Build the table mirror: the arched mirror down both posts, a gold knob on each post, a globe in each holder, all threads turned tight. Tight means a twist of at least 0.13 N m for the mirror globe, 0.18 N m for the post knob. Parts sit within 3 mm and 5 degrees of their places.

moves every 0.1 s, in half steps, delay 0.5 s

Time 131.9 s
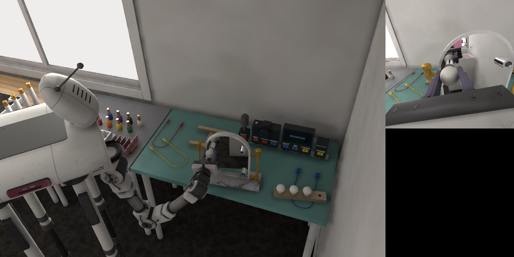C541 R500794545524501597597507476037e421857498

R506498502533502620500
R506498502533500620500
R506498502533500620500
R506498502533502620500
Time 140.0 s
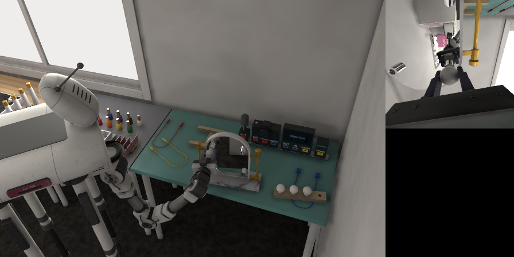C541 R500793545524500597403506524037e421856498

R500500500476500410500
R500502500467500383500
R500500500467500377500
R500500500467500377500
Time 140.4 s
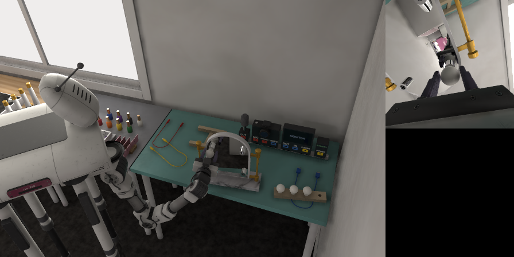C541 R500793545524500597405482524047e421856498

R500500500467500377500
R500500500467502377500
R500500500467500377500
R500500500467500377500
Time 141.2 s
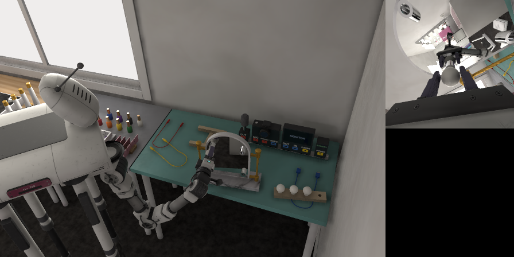C541 R500793545525501597476597506047e421856497

R500500500467500377500
R500500500467500377500
R500500500467500377500
R500500500467500377500
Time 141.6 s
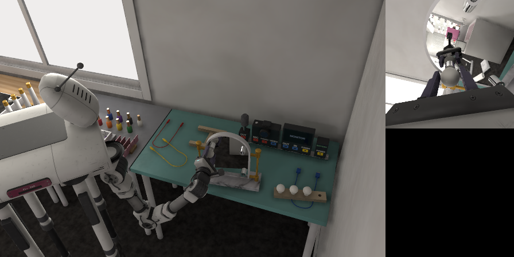C541 R500793545525501597564575483047e421856497

R500500500467498377500
R500500500467498377500
R500500500467500377500
R500500500467500377500
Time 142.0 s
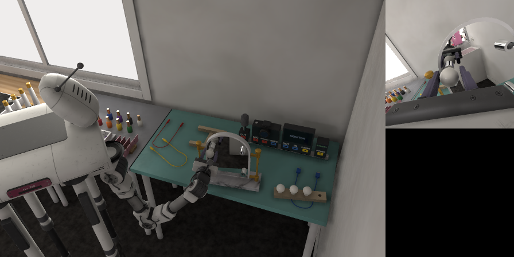C541 R500794545525501597597497475047e421857497

R500500500467500377500
R500500500467500377500
R500500500469500384496
R500500500479500423500
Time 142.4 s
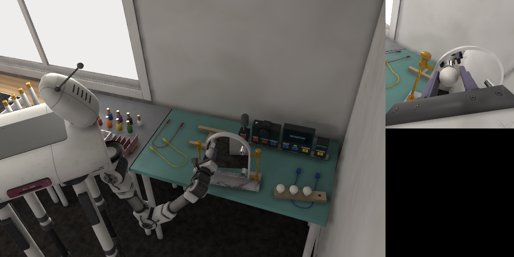C541 R500794545524501597568429483047e421856497

hold
R500500500499500494496
hold
R500500500500500500496
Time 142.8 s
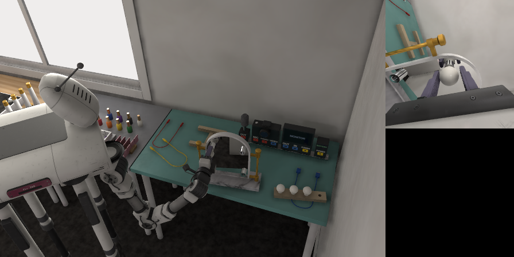C541 R500794545524500597491400503047e421856497

hold
R500498500500500500496
hold
hold
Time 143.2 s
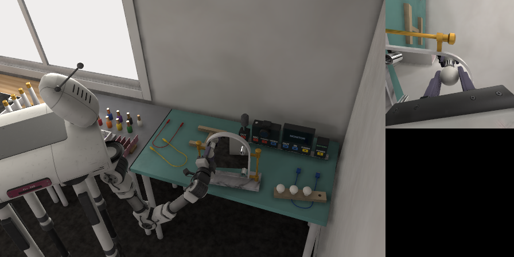C541 R500794545524500597468406508039e421857497

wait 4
R500498500511500547500
R500498500526500594500
R500498500532500622500
R500496500533500623500
R500496500533500623500
R500496500533500623500
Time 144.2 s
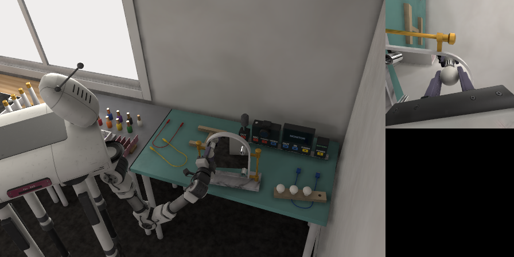C541 R500794545524500597476403506037e421857497

R500494500533500623500
R500494500533500623500
R500494500535500621500
R503494500535502621500
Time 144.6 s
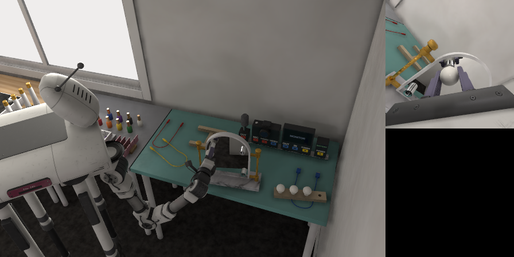C541 R500794545524501597557419486037e421857497

R503494500533502623500
R503494500533502623500
R503494500533502623500
R503494500533502623500
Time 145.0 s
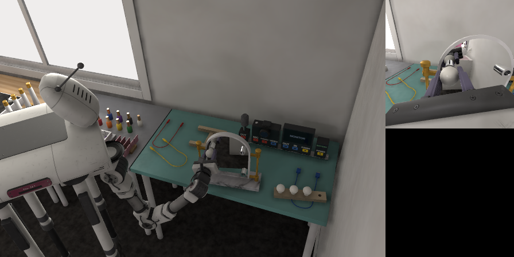C541 R500794546524501597595481477037e421857497

R504494498533502623500
R504496498533502623500
R504496498533502623500
R504496498533502623500
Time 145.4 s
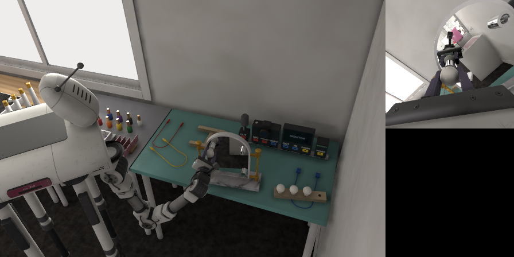C541 R500794546524501597575563481037e421857497

R504496498533502623500
R504496498533502623500
R504498498533500623500
R504498498533500623500
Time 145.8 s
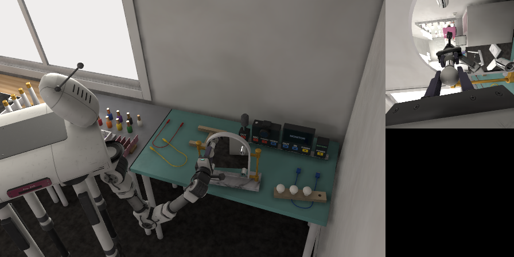C541 R500794546524501597501600499037e421857497

R503498500532500624500
R503498500531500616510
R503498500521500577500
hold
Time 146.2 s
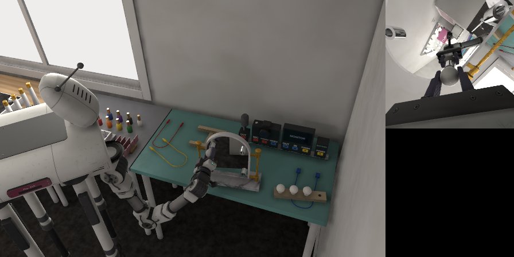C541 R500794546524500597427566518037e421857497

hold
R500502500498500493500
R500502500487500455500
R500500500476500410500
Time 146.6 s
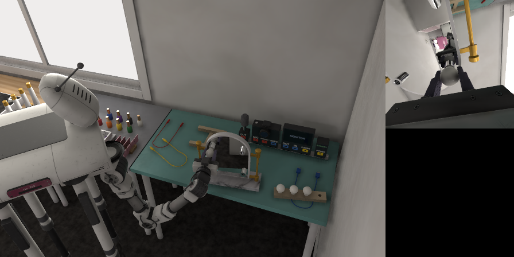C541 R500793546524500597404484524041e421856498

R500500500467500383500
R500500500467500377500
R500500500467500377500
R500500500467500377500
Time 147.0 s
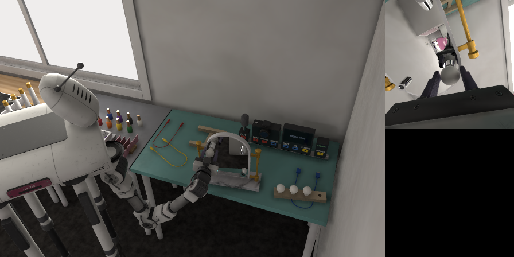C541 R500793546524500597403493524047e421856498

R500500500467500377500
R500500500467500377500
R500500500467500377500
R500500500467500377500
